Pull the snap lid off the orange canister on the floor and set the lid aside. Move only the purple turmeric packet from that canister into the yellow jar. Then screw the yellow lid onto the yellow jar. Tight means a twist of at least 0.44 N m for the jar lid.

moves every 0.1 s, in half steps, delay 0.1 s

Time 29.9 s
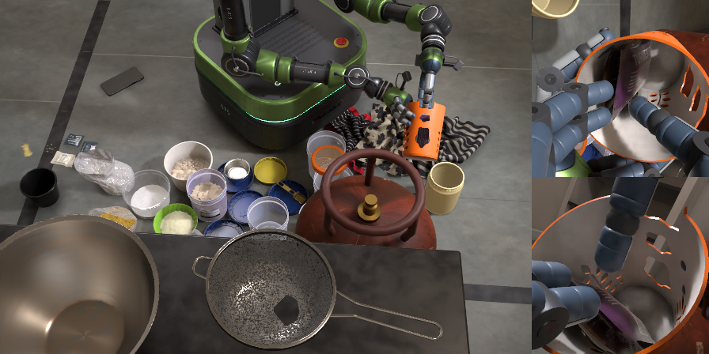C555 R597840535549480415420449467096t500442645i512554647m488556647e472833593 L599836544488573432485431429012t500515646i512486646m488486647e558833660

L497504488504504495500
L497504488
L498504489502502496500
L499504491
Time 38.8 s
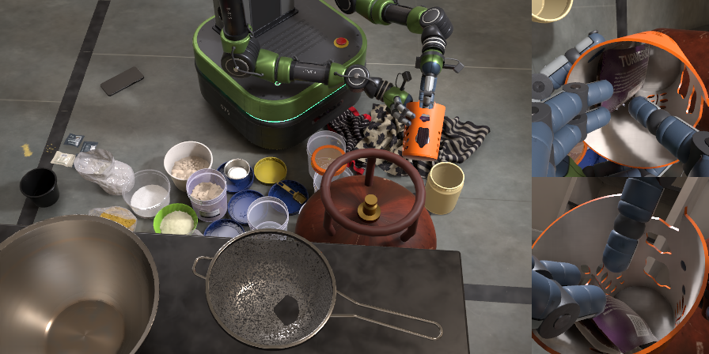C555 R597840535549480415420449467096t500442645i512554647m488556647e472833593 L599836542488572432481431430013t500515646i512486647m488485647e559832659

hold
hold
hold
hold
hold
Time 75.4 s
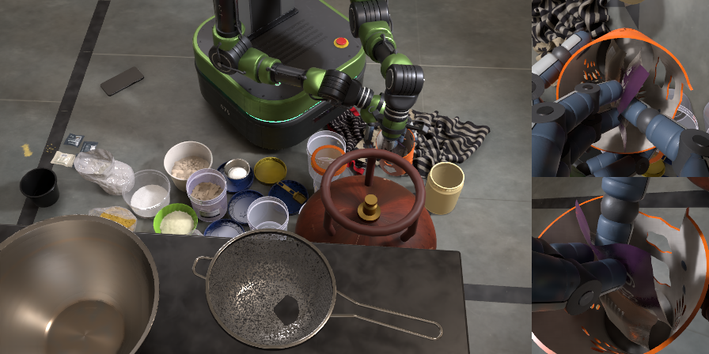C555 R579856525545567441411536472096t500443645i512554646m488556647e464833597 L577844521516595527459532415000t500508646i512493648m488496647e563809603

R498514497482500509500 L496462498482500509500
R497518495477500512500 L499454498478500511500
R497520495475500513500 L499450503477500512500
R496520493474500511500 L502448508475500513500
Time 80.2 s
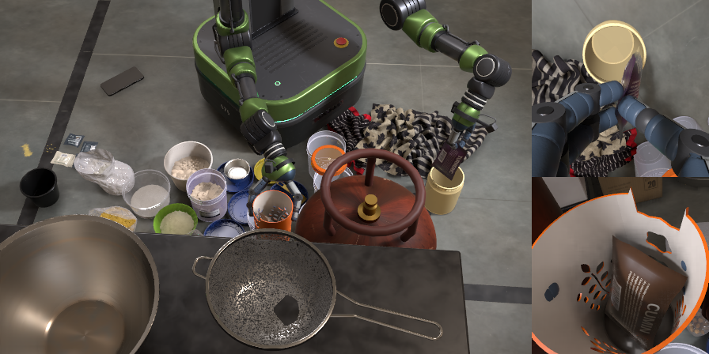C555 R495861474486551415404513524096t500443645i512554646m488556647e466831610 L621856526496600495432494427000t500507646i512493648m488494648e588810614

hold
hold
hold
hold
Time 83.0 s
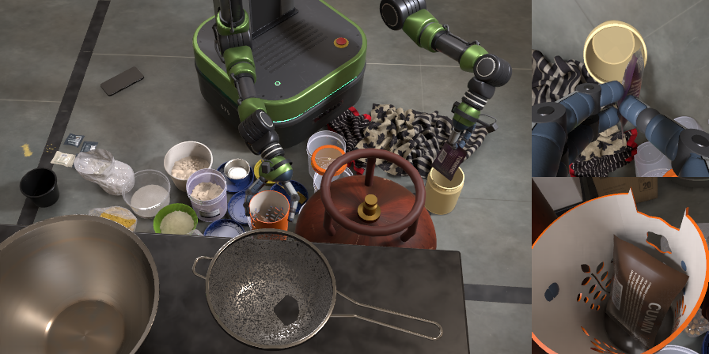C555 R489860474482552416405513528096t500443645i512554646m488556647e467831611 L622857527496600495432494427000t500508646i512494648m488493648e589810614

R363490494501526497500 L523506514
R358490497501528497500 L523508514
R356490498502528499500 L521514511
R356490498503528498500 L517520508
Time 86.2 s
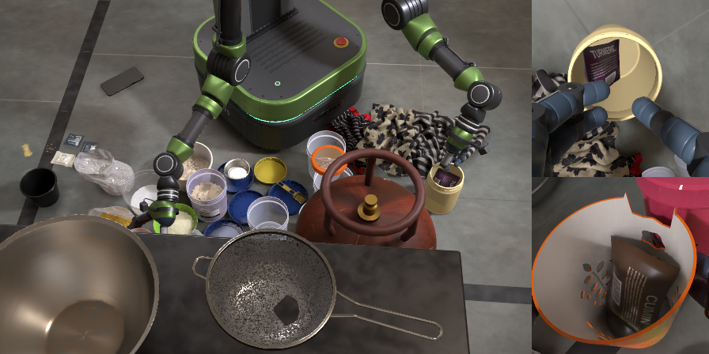C555 R402898473445557439433515573106t500438644i512559647m488562647e464832585 L622879526496600495432494427018t500518645i512483646m488483647e589808612

R517480520t500499501
R510488513
hold
hold
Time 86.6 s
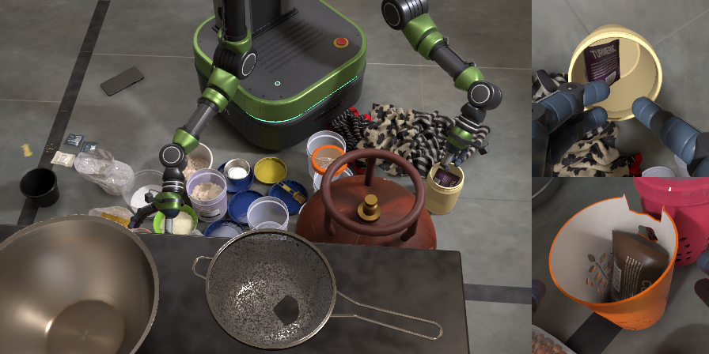C555 R405894477445557439433515573117t500432645i512566647m488566647e468833591 L622879526496600495432494427018t500518645i512483646m488483647e589808612

hold
hold
R500494500 L498494501
R500484500e499486498 L498484501e499486498
R500470500e499470498 L500470500e501468497
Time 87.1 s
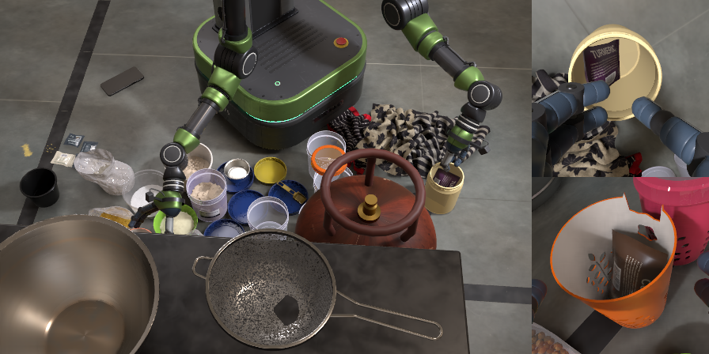C555 R405894478445557438433515573116t500432645i512566647m488566647e468833591 L622879526496600495432494427018t500518645i512483646m488483647e589808612

R500452500e499454498 L500452500e501452497
R500436500e501446502 L500438500e500446500
R500428500e502444503 L501430502e498444501
R500432500e501442502 L499432503e500444500
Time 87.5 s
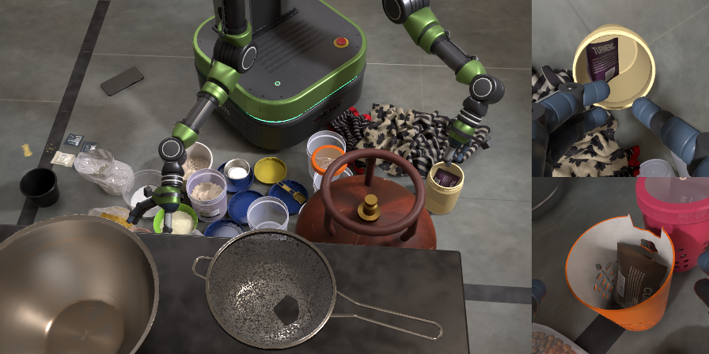C555 R405885478445557438433515573116t500432645i512566647m488566647e469825592 L622870526496600495432494427018t500518645i512483646m488483647e589800612

R500436500e500442500 L499438503e500442500
R500438500e500442500 L498440501e499440498
R500440500e500442500 L500440500e501440497
R500442500e499442498 L500442500e501440497
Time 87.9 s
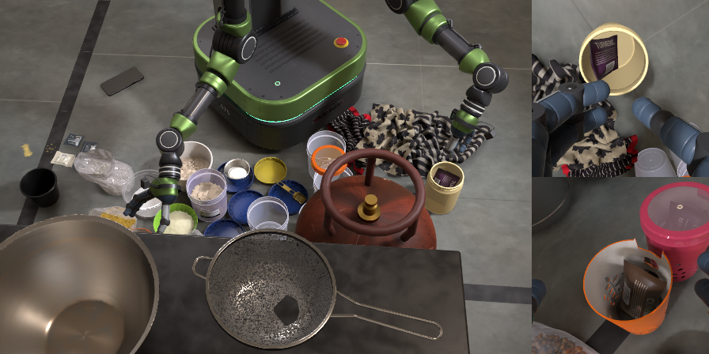C555 R405875477445557438433515573116t500432645i512566647m488566647e469816592 L622860526496600495432494427018t500518645i512483646m488483647e589791612

R500442500e500442500 L500440500e501440497
R500440500e500442500 L501442502e501440497
R500440500e500442500 L501442502e501440497
R500448500e499442498 L499448503e501440497
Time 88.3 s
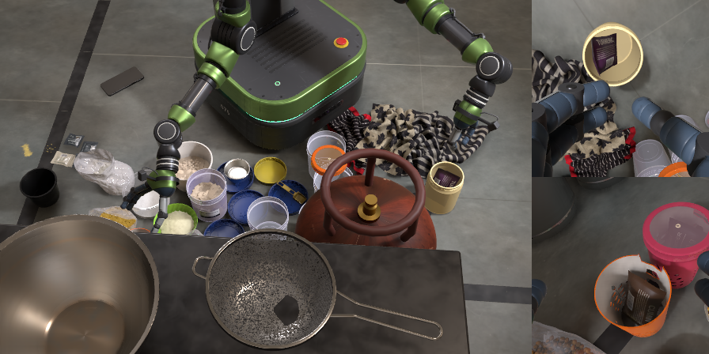C555 R405866477445557438433515573116t500432645i512566647m488566647e469807592 L622851526496600495432494427018t500518645i512483646m488483647e589782612

R501460502e497448495 L498460501e502444496
hold
hold
hold
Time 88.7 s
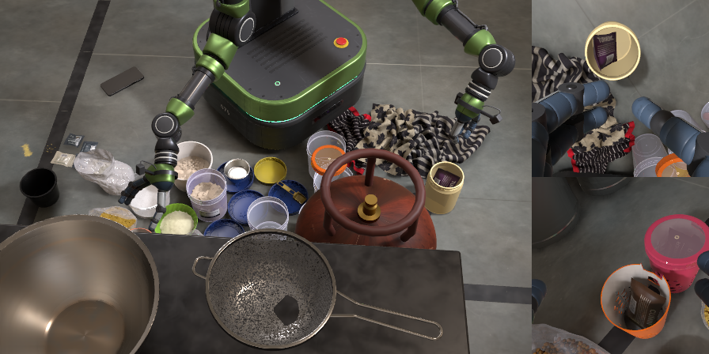C555 R405862477445557438433515573116t500432645i512566647m488566647e468801591 L622847526496600495432494427018t500518645i512483646m488483647e589776612

hold
R521500515505490501500t500499500i500502500m500502500 L499486510502498511500t500502500i500498500m500498500
R546502530514478503500 L495476519505494523500t500510500i500489500m500490500
R571504543521466504500i500501500m500501500 L493466527507490535500t500519500i500481500m500482500
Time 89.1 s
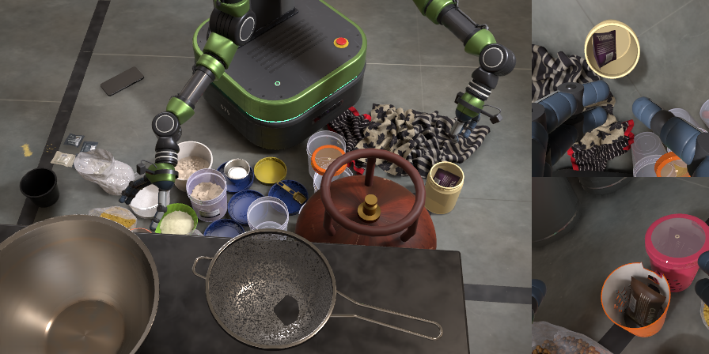C555 R408862479447558438430513570119t500432645i512568647m488568647e470800593 L621845527491600496433491426023t500520645i512481646m488481647e590775612

R584506550525460506500 L492462533509490541500t500525500i500475500m500475500
R591508553526458508500 L490460534511488545500t500527500i500473500m500473500
R594510555526456508500 L490460537512488547500t500527500i500472500m500472500
R594508555527456507500 L490460537510488548500t500524500i500476500m500472499
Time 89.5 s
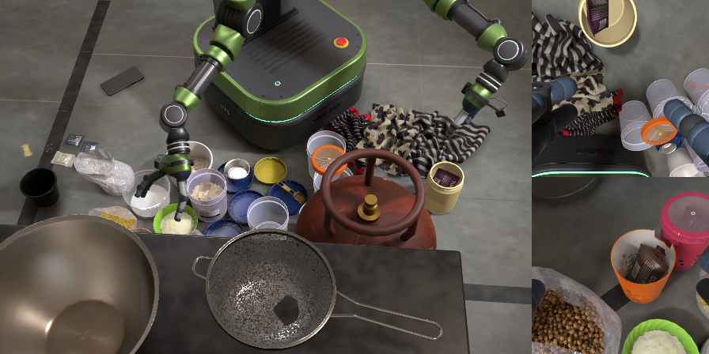C555 R422864486459565436416501554119t500431645i512568647m488568647e475800601 L619840532469595500441481421084t500551646i512450647m488450648e595772612

R594508555527456507500 L490460537510488548500t500518500i500479500m500482500
R593508553527456507500 L488460538511488549500t500513499m500487499
R594510555527454507500 L489460535511488549500
R594510555527454507500 L487460536510488548500
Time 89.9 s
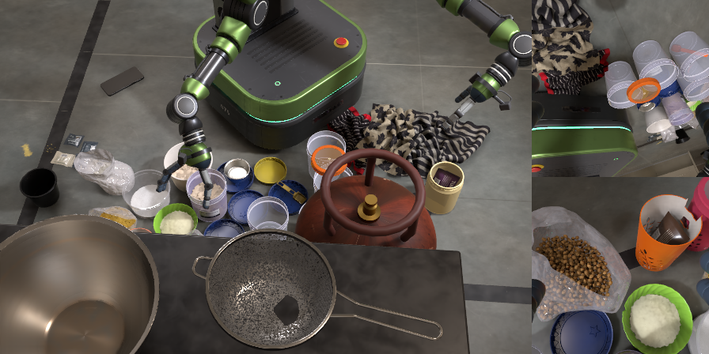C555 R438865495472573438406491532119t500431645i512568647m488568647e478799607 L617833537446584503453472416124t500571645i512429647m488430647e600769613

R596508554527454507500 L488462538510488548500t500501500
R596508554527456507500 L488462538510488548500
R595508552527456507500 L488462538512488547500
R595510552527456507500 L485462537512488547500
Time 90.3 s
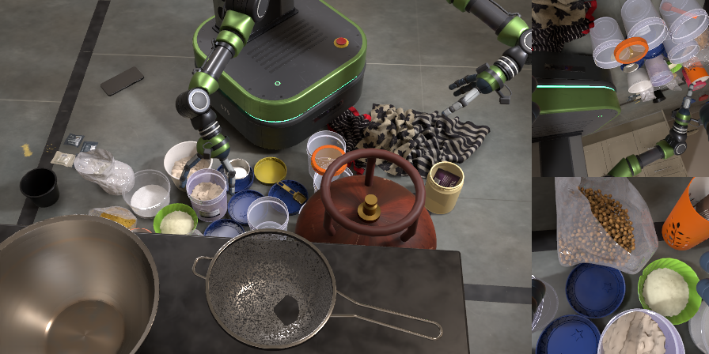C555 R451867502482580443402485510119t500431645i512568647m488568647e478798611 L615828542428569503465467412126t500572645i512429647m488429647e604768614

R595510552527456507500 L485464537510488548500
R595508552527456507500 L485464537510488548500
R595510552527454507500 L485464537510488548500
R595510552526454505500 L486464539510488548500
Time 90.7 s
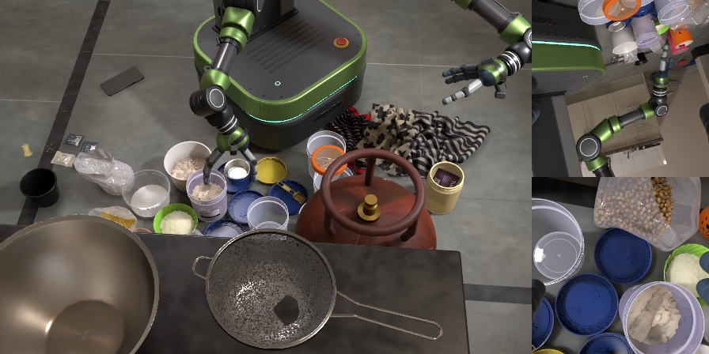C555 R469869511492588453404481480119t500431645i512568647m488568647e475797616 L612821549411546501481466408126t500572645i512429647m488429647e606769618

R595510552526454505500 L483464538510488548500
R592510554527456507500 L483464538510488548500
R587512555527456507500 L483464538510488548500
R571516562527456507500 L484466535511490545500
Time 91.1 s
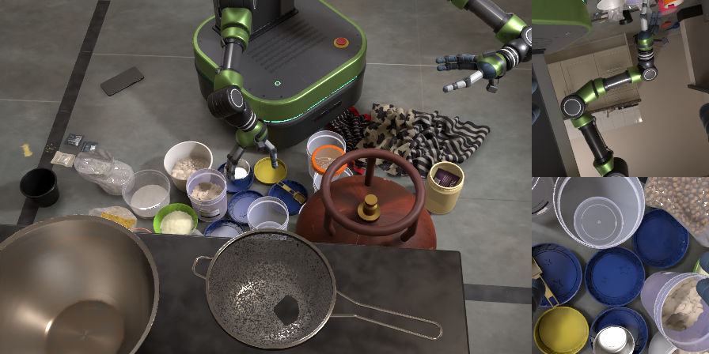C555 R484871520499594465412482455119t500431645i512568647m488568647e470797615 L610815554403522497496469405126t500572645i512429647m488429647e604774623

R554520570527454507500 L486470532508490540500
R532524579527454507500 L490476525507492531500
R515528587527454507500 L491482520505494523500
R502532592527456507500
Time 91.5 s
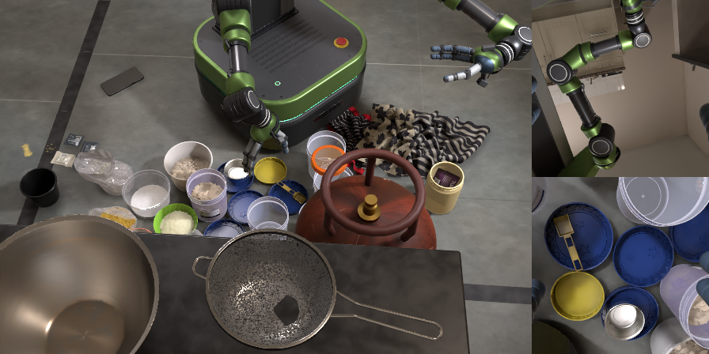C555 R491875532502598479427487433119t500431645i512568647m488568647e468798615 L608811559400504493506473404126t500572645i512429647m488429647e600779629

R497536595527456507500
R494540590526460505500
R493550581524464504500
R495566564519472505500
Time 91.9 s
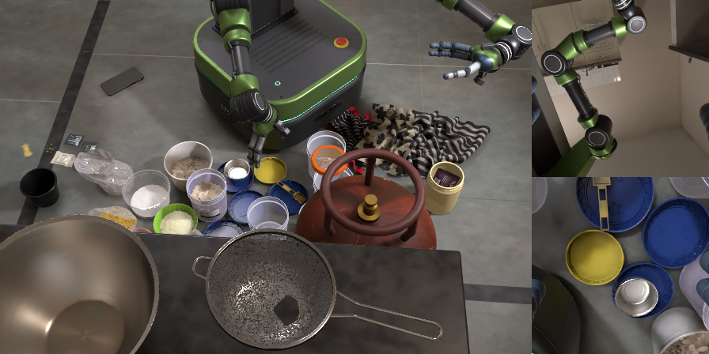C555 R490881546502600494444496417119t500431645i512568647m488568647e466797616 L608810559400501492507474404126t500572645i512429647m488429647e600780629

R496580547514478503500
R498590527
R499590514
R501576506
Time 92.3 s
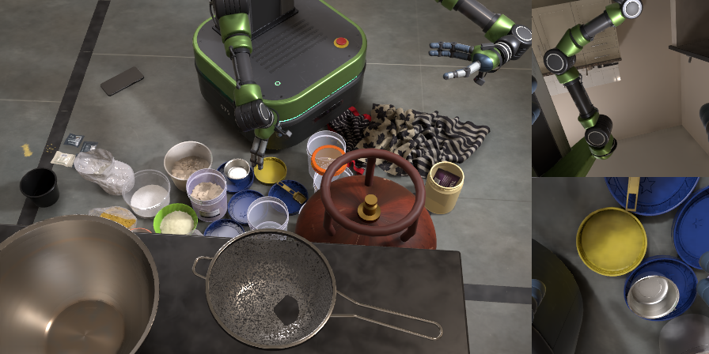C555 R490894552501600500452500412119t500431645i512568647m488568647e466798612 L608810559400501492507474404126t500572645i512429647m488429647e600780629

R501556502
R500534500
hold
hold
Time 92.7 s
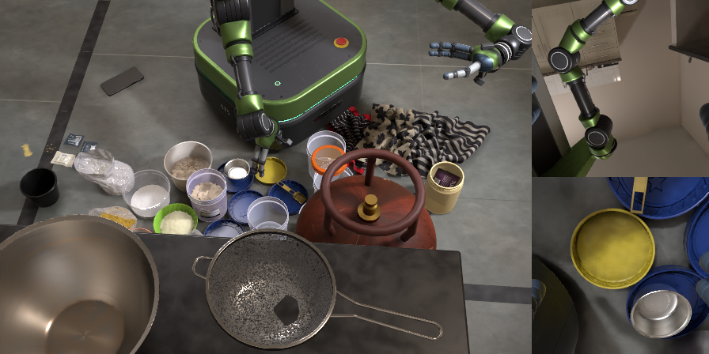C555 R490902552501600500453500412119t500431645i512568647m488568647e467799608 L608810559400501492507474404126t500572645i512429647m488429647e600780629

hold
hold
R499522503500502500500t500503500i500496500m500496500
R500544504500504500500t500506502i500496501m500496501
R500562504500506500500t500503500i500498500m500498500
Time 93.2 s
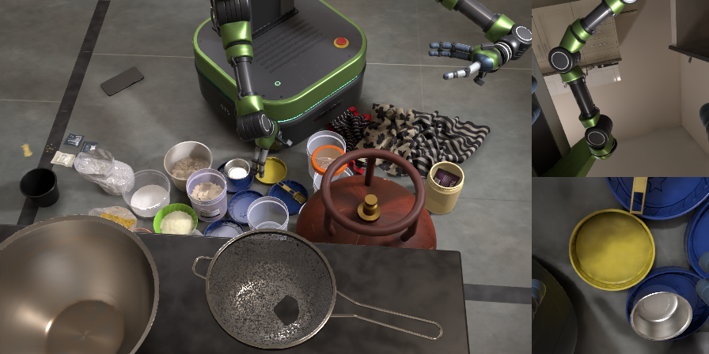C555 R490903552500600500452500412115t500433646i512565647m488565647e467799606 L608810559400501492507474404126t500572645i512429647m488429647e600780629

R500568504500506500500t500506501i500496501m500496501
R500558504t500512502i500491502m500491502
R500546504500504500500t500501500i500499500m500499500
Rt500495499i500503499m500503499
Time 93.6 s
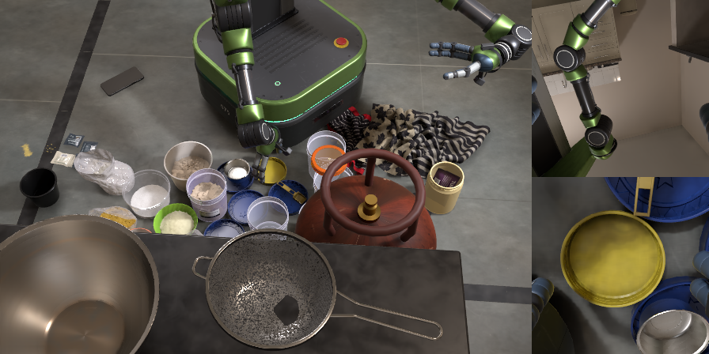C555 R490914553500600500450500414100t500442647i512560648m488560648e469800600 L608810559400501492507474404126t500572645i512429647m488429647e600780629

R500514500t500492498
Ri500503499
hold
hold
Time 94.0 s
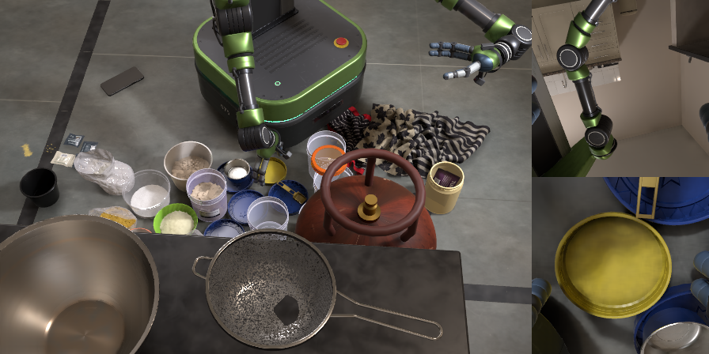C555 R490916553500600500449500414111t500435646i512564647m488564647e469800598 L608810559400501492507474404126t500572645i512429647m488429647e600780629

hold
R503508505500504500500
R507516508500508500500
R506524510500508500500
R504528507498508501500
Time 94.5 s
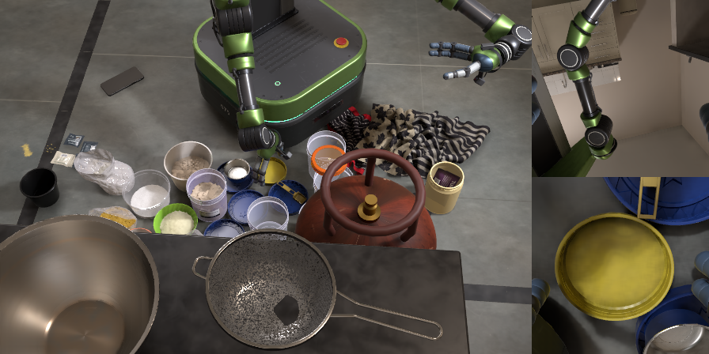C555 R491917554500600500448500415112t500435646i512564647m488564647e469800598 L608810559400501492507474404126t500572645i512429647m488429647e600780629

R501530506
R499532503
hold
hold
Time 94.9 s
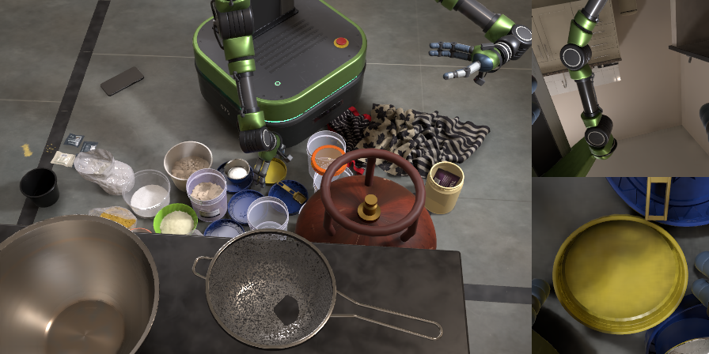C555 R491922555500600500445500417112t500435646i512564647m488564647e470800595 L608810559400501492507474404126t500572645i512429647m488429647e600780629

R500504500
Rt500504500i500496500m500497500
Rt500505500m500496500
Rt500505500i500496500m500496500
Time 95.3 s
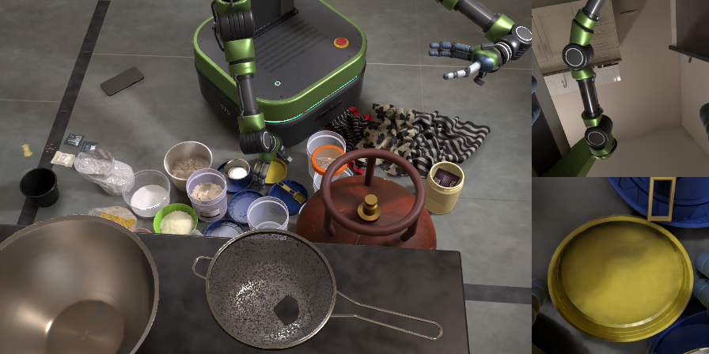C555 R491924555500600500445499417108t500437646i512562647m488562647e470800593 L608810559400501492507474404126t500572645i512429647m488429647e600780629

Rt500505500i500496500m500496500
Rt500505500i500495500m500496500
Rt500499500m500501500
Rt500505501m500496501
Rt500517501i500489501m500488501
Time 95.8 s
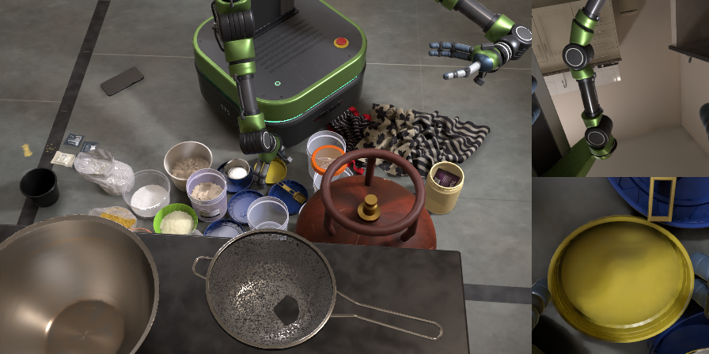C555 R491924555500600500445499417102t500440645i512558647m488560647e470800593 L608810559400501492507474404126t500572645i512429647m488429647e600780629

Rt500528500i500482501m500480501
Rt500529499i500479501m500478501
Rt500529499i500476501m500476501
hold
hold
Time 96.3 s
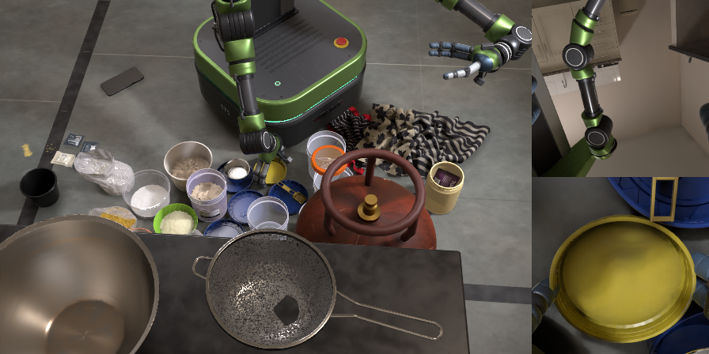C555 R491924555500600500445499417098t500444645i512558646m488559647e470800593 L608810559400501492507474404126t500572645i512429647m488429647e600780629

R500498500
R498494501
R499482503
R498468501
R501446497
R500426493
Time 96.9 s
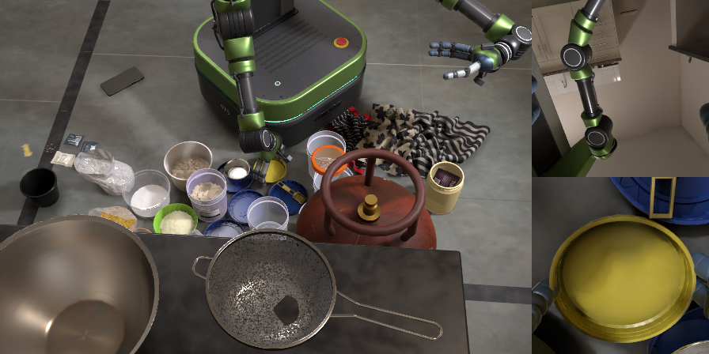C555 R491922555500600500445500417098t500444645i512558646m488559647e469800595 L608810559400501492507474404126t500572645i512429647m488429647e600780629

R501408490
R502396487
R502384485
R504374484502500499500
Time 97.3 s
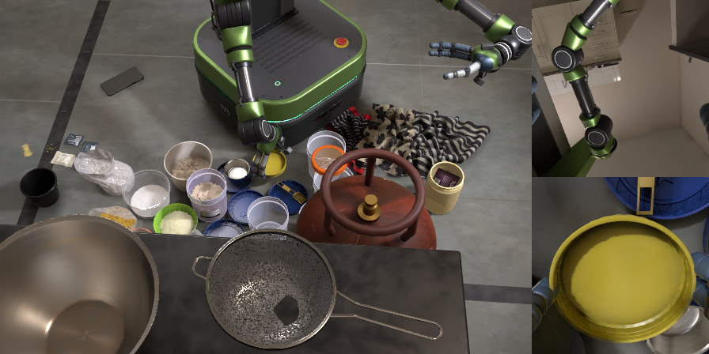C555 R491907554500600499445499417098t500444645i512558646m488559647e467799608 L608810559400501492507474404126t500572645i512429647m488429647e600780629

R516372483503500493500
R530376484504502488500
R554386486506504480500
R579396487508506471500
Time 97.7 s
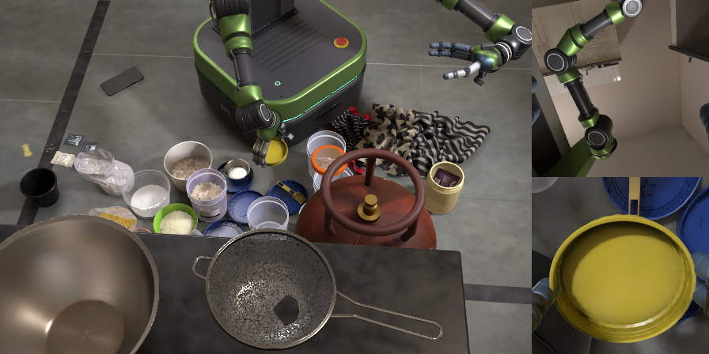C555 R494887551503600501444502417098t500444645i512558646m488559647e465798614 L608810559400501492507474404126t500572645i512429647m488429647e600780629

R601406490512508462500
R616414490513508457500
R623418491513508452500
R628418490515508451500
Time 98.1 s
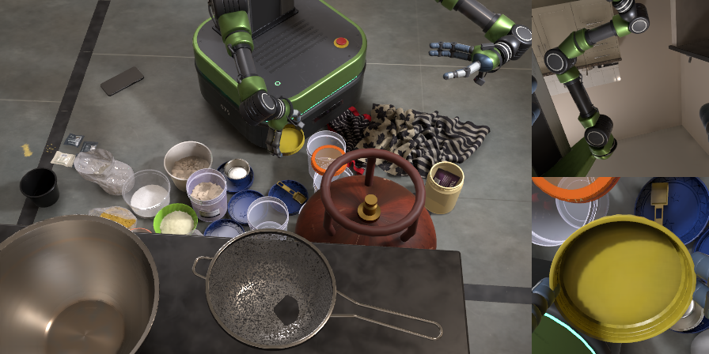C555 R510872549522597506443518420098t500444645i512558646m488559647e465798611 L608810559400501492507474404126t500572645i512429647m488429647e600780629

R628418490514510449500
R628418490515510448500
R627420493515510448500
R627420493515510448500
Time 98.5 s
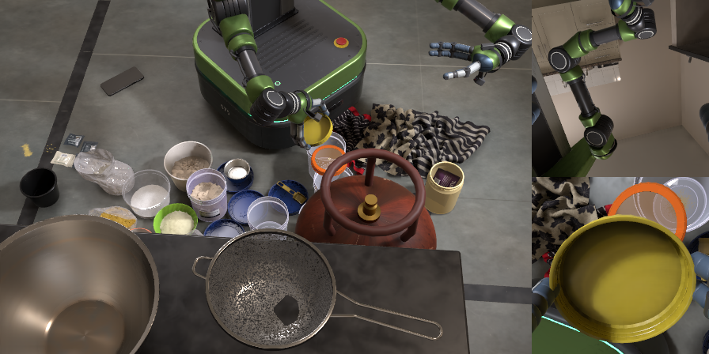C555 R530860548546588510446537425098t500444645i512558646m488559647e465799607 L608810559400501492507474404126t500572645i512429647m488429647e600780629

R622420496514510449500
R613418501514510449500
R601418509515510448500
R592418517515510448500
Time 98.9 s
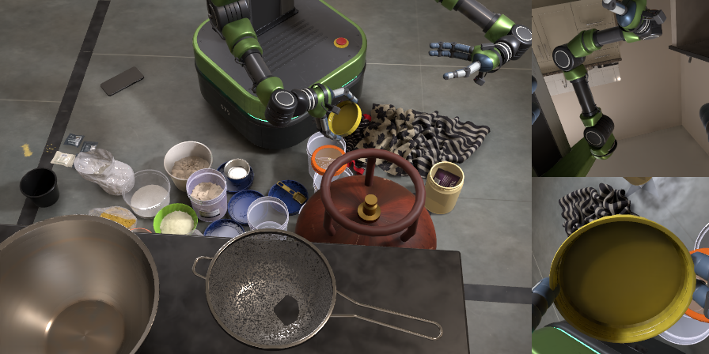C555 R549847547568572513455556430098t500444645i512558646m488559647e465800603 L608810559400501492507474404126t500572645i512429647m488429647e600780629

R582418520517510447500
R577418523515512448500
R574416525515512448500
R573418528515512448500
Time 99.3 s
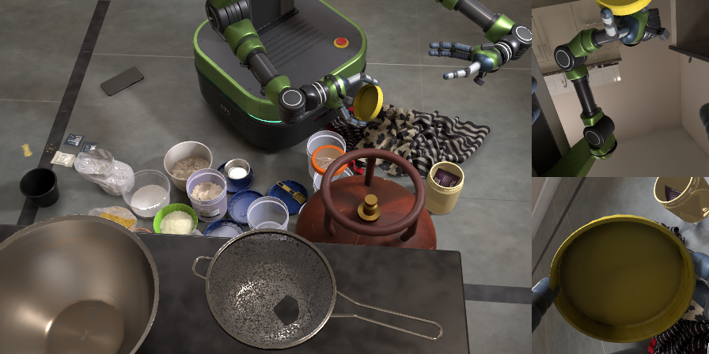C555 R562835550584553514467570437098t500444645i512558646m488559647e465800602 L608810559400501492507474404126t500572645i512429647m488429647e600780629

R573418528514510447500
R572420526515510448500
R568424524515510451500
R563430523513508457500
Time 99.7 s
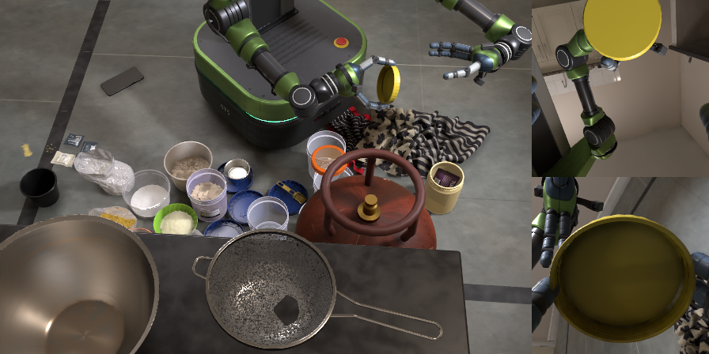C555 R575820554597523512487582445098t500444645i512558646m488559647e464800600 L608810559400501492507474404126t500572645i512429647m488429647e600780629

R549446519511506465500
R537460515508506474500
R521476508504504484500
hold
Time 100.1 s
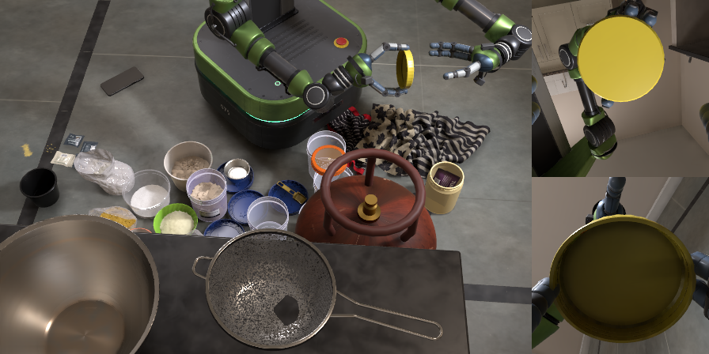C555 R583811557600504509501587450098t500444645i512558646m488559647e466800597 L608810559400501492507474404126t500572645i512429647m488429647e600780629

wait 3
R498498501
hold
R498502501 L498500501
R498512501e500514500 L498510501e503512498
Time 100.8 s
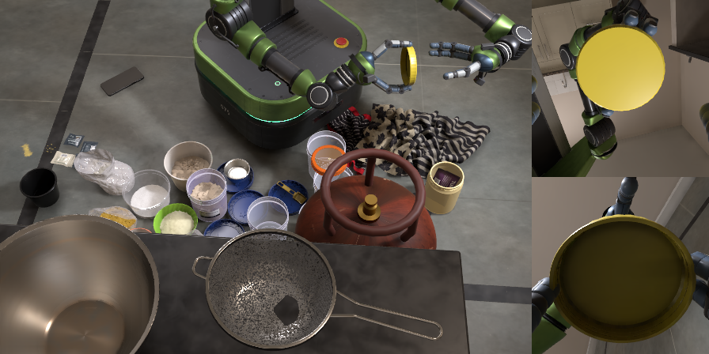C555 R584811557600502508503587450098t500444645i512558646m488559647e466800597 L608810559400501492507474404126t500572645i512429647m488429647e600780629

R500528500e502530499 L498526501e503528498
R500544500e502546499 L500544500e505540497
R500560500e503554498 L500560500e508544493
R498564501e503556498 L500564500e509546492
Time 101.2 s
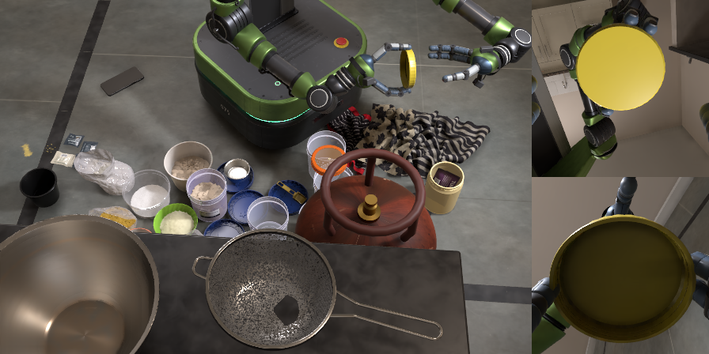C555 R584815557600502508503587450098t500444645i512558646m488559647e466805597 L608815559400501493507474404126t500572645i512429647m488429647e600785629

R498562501e503556498 L498562501e507550496
R498558501e502556499 L498556501e503552498
R500554500e502556499 L498554501500500500500e503552498
R500550500e500556500 L498550501e502554499
